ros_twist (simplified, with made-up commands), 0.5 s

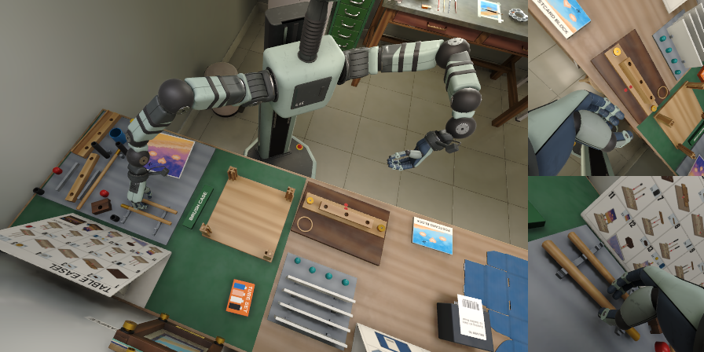R 251 -695 40, 0 1 -100, 76 -65 0, 24, tips 13 21 104, 20 57 105, 6 58 105, -9 34 56. L 474 139 244, -32 -91 -28, -39 -14 91, 20, tips 12 -23 105, 18 -55 105, 3 -55 105, -10 -56 102. Base. Camera 687 -414 962, -38 17 -91, 34 94 3

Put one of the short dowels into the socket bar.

right_twist: {linear: {x: 0.001, y: 0.001, z: -0.022}, angular: {x: 0.00, y: 0.00, z: 0.00}}
right_gripper: {position: 0.024}
right_thumb: {thumb_x: 0.000, thumb_y: 0.000, thumb_z: 0.000}
right_index: {index_x: 0.000, index_y: -0.002, index_z: 0.000}
right_middle: {middle_x: 0.000, middle_y: 0.000, middle_z: 0.000}
right_ring: {ring_x: 0.000, ring_y: 0.000, ring_z: 0.000}
left_twist: {linear: {x: 0.000, y: 0.000, z: 0.000}, angular: {x: 0.00, y: 0.00, z: 0.00}}
left_gripper: {position: 0.019}
left_thumb: {thumb_x: 0.000, thumb_y: 0.000, thumb_z: 0.000}
left_index: {index_x: 0.000, index_y: 0.000, index_z: 0.000}
left_middle: {middle_x: 0.000, middle_y: 0.000, middle_z: 0.000}
left_ring: {ring_x: 0.000, ring_y: 0.000, ring_z: 0.000}
cmd_vel: {linear: {x: 0.000, y: 0.000}, angular: {z: 0.000}}
